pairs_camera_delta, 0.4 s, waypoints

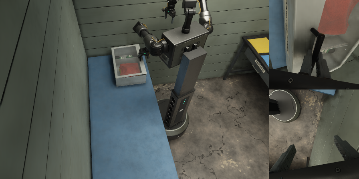R 358 -727 2118, -1 60 80, -57 -66 49, 91. L 53 -370 2266, -54 36 76, -84 -21 -50, 11. Base. Camera 1772, 0 -60 -80

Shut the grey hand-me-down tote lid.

R: position x=-2 y=+0 z=+0 rotation rx=+0.0 ry=-0.1 rz=-0.2 | L: position x=-3 y=+4 z=+6 rotation rx=-0.2 ry=-0.1 rz=+0.1 grip=-3 | base forward=+0 left=+0 turn_left=+0.0
